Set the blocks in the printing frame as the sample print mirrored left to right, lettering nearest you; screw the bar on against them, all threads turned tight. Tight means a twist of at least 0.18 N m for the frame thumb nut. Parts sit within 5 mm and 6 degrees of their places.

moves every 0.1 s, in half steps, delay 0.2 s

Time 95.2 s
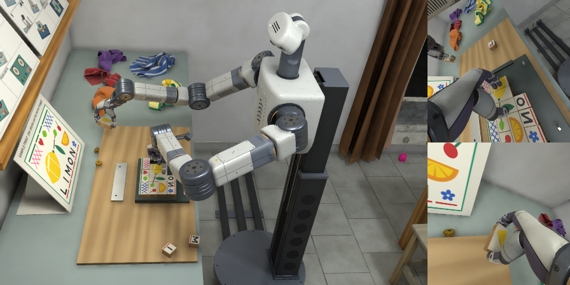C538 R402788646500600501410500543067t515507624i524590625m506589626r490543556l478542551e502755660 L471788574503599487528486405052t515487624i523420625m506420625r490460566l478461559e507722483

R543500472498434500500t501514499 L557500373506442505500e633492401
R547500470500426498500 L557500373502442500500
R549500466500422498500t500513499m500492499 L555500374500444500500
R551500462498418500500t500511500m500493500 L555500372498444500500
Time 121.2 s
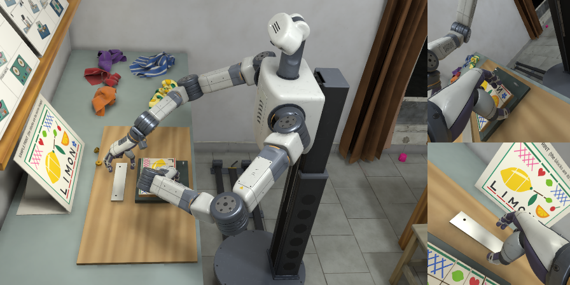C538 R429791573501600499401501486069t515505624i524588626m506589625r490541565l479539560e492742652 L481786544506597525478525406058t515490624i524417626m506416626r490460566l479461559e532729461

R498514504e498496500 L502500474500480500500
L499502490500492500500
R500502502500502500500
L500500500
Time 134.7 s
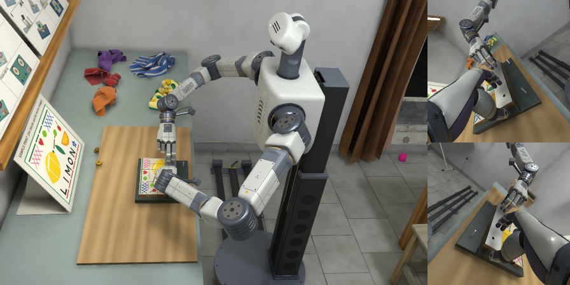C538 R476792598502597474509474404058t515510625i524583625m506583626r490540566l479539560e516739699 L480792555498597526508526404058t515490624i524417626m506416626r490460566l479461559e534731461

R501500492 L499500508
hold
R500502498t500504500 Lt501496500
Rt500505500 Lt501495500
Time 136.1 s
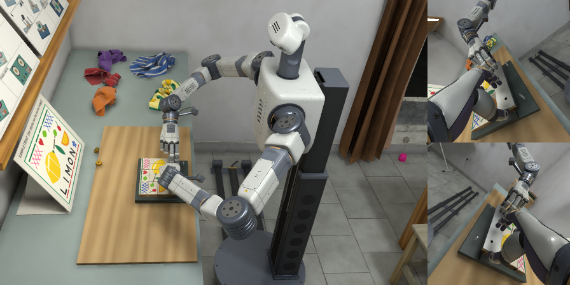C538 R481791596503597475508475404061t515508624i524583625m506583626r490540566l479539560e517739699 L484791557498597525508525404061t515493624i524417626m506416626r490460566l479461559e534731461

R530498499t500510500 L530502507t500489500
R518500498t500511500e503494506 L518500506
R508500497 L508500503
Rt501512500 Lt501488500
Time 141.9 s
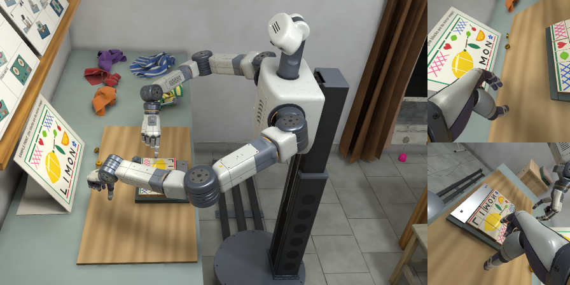C538 R460786605500600500511500401072t515488623i515605624m506544578r490540566l479539560e505731692 L422787537500600500564500423046t515484624i524422625m506423626r490460566l478461559e508723483

R490500503500500504500t500516502i499483502
R475500506499500510500i500484501
R442500515498498524500t500511500i500489500
R410502522497498536500i500490500
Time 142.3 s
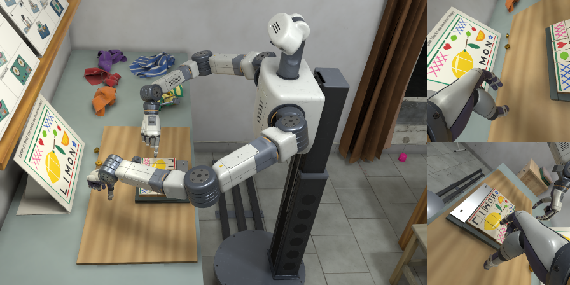C538 R459785606499600500511500401063t515492624i515596626m506544575r490540566l479539560e505731692 L422787537500600500564500423046t515484624i524422625m506423626r490460566l478461559e508723483

R385502528496498542500i500489500
R373502531494498544500t500502498i500490500e488506481 L500500500
R367502532494496546500t500508500i500495500e486508477
R369502533494496546500t500511500i500498500e483514468
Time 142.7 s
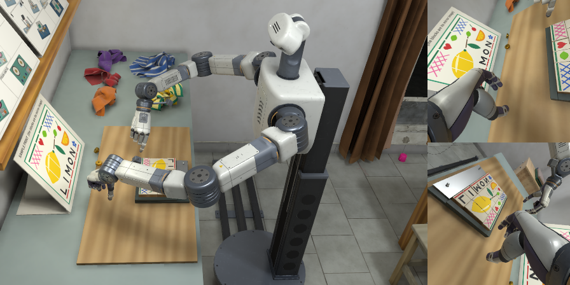C538 R442786610477597498513501401043t515504625i515581626m506544574r490540566l479539560e504731691 L422787537500600500564500423046t515484624i524422625m506423626r490460566l478461559e508723483

R369504533497498540500t500511500
R371508533497498532500t500501499i500495499
R391528525498498520500t501512498i502483496m500500498r500500498l500501498
R418548519t500503500i500496500m501500500r499500500l500501500
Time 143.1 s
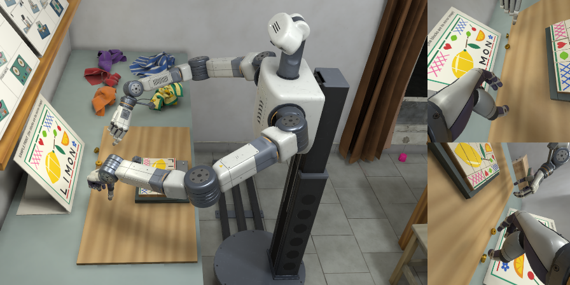C538 R413786616449586493515501401031t515514625i515576626m506544574r490540566l479539560e501734684 L422787537500600500564500423046t515484624i524422625m506423626r490460566l478461559e508723483

R455556508t501516498i501490498m500500498r500500498l500500499
R484548503500500502500t500498501i499510502m500500501r500500501l500499501
R498530500
hold
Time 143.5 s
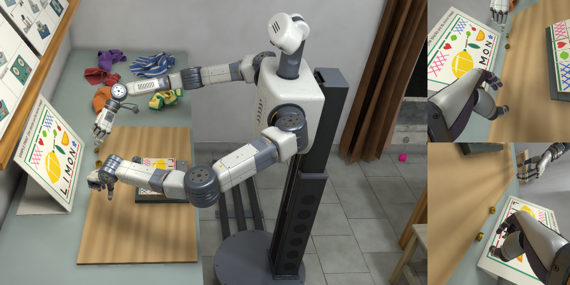C538 R395794620442581492516501401018t515522624i516567624m507544573r490540565l479540559e493737666 L422787537500600500564500423046t515484624i524422625m506423626r490460566l478461559e508723483

hold
hold
R500510500
R500520500
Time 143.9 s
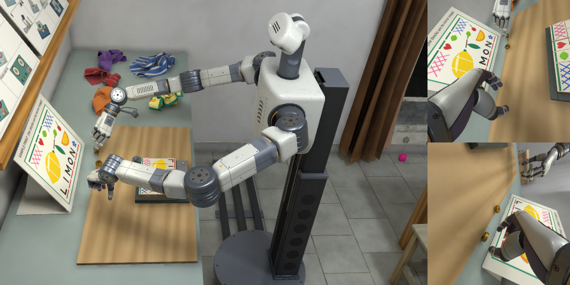C538 R395798620442581492516501401025t515519625i515575626m506544574r490540566l478539559e493739664 L422787537500600500564500423046t515484624i524422625m506423626r490460566l478461559e508723483

R500530500
R500532500
R500530500
R498524500
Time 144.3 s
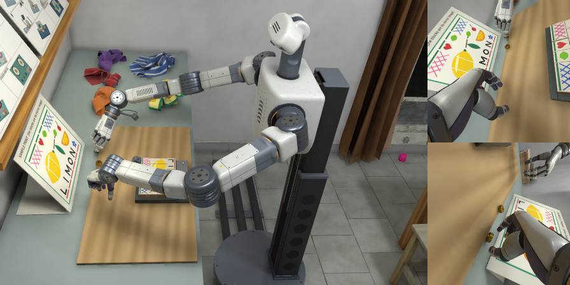C538 R395802621442581492516501401026t515519625i515575626m506544574r490540566l478539559e493740661 L422787537500600500564500423046t515484624i524422625m506423626r490460566l478461559e508723483

hold
R500504500
hold
hold
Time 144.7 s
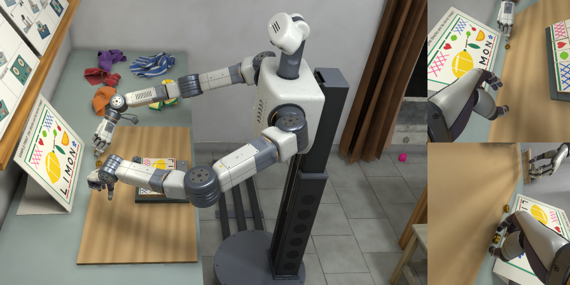C538 R395806620442581492516501401026t515519625i515575626m506544574r490540566l478539559e492740656 L422787537500600500564500423046t515484624i524422625m506423626r490460566l478461559e508723483

hold
Rt500506500i500493500
Ri500489500
Rt500506500i500494500
Rt500505500i500494500
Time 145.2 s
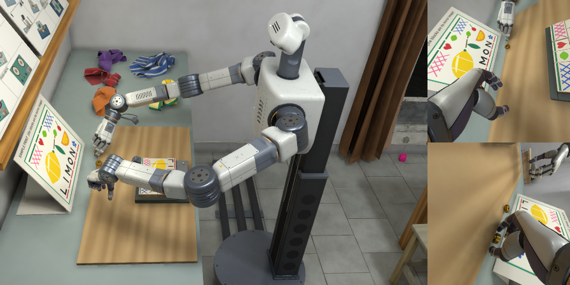C538 R395806621442581492516501401024t515520625i515574626m506544574r490540566l478539559e492740657 L422787537500600500564500423046t515484624i524422625m506423626r490460566l478461559e508723483

Rt500505500
Rt500501499i500497499
Rt500507498i501491497m500500499r500500499l501501499
Rt500513496i502485495m500500497r500500497l501500497
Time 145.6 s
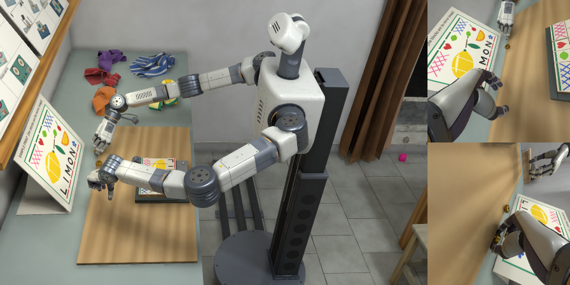C538 R395806621442581492516501401013t516527625i515566626m506544574r490540566l478539559e492740657 L422787537500600500564500423046t515484624i524422625m506423626r490460566l478461559e508723483

Rt501519494i503482494
R500498500t503528490i505475490m500500497r500500497l501500497
Ri504475490m500500497r500500497l501500497
Ri500473488m500500497
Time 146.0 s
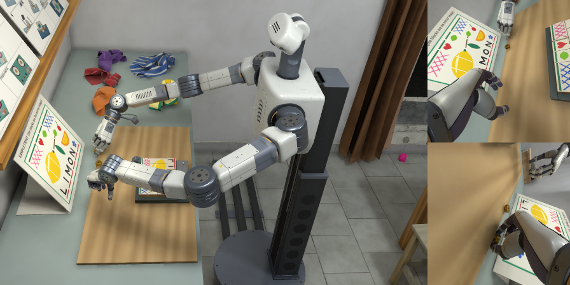C538 R395806621442581492516501401010t515528624i515563625m506544572r490540563l479539557e492740657 L422787537500600500564500423046t515484624i524422625m506423626r490460566l478461559e508723483

Rt508532486i492471485m500500497r500500497l500500498
R507510509t512532486m500500497r500501497l500500498
R496496500500498500500t511529489i501472486m500500497
R492488495t508521493i502478490m500500497r500501497l500501498
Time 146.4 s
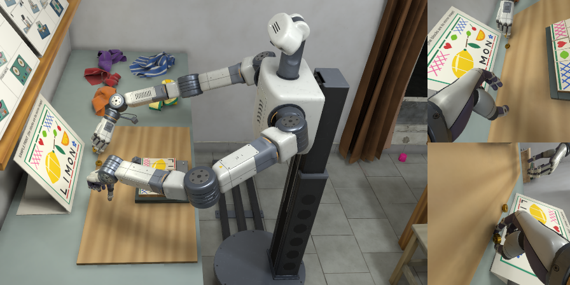C538 R395806620442581492515501401007t507530623i519561625m506544568r490540560l479539554e492740657 L422787536500600500564500423046t515484624i524422625m506423626r490460566l478461559e508723483

R492482495t505513497i501485495m500500497
R496474500t503509498i501490497r500501498
R500468502t501507498i501493498m500501498l500501499
R500472502t502506499i500495499m500501499r499502500
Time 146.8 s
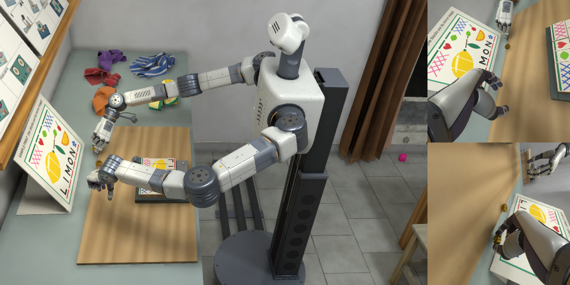C538 R394804620442581491516501401010t510528624i515562625m506544564r490541557l479540552e491739655 L422787537500600500564500423046t515484624i524422625m506423626r490460566l478461559e508723483

R500478500t503504499i500496499m500501501r499501501l500501501
R500488498t503506499i501494498m500500503
Rm500500502
Rt500509498i501491497
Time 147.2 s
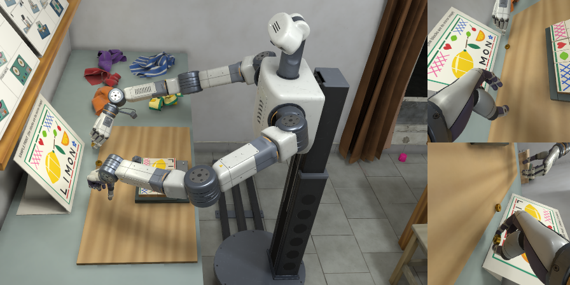C538 R394798620442581491516501401012t511527624i516563625m506545563r490542557l478541551e492738660 L422787537500600500564500423046t515484624i524422625m506423626r490460566l478461559e508723483

Rt498513497i502487496m500500499
R500498498t498519494i503481493r500500499l500500499
R505492490500498502500t498518495m500500499e503496514
R514486475498494504500t501517495i502483494r500501499
